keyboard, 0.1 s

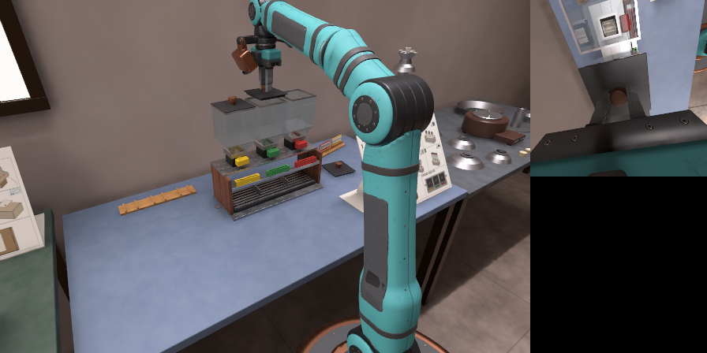R 0 263 1045, 0 100 0, 53 0 -85, 26. Base. Camera 668, 0 50 86, 100 1 0

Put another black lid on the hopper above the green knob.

> f3 j1 x26
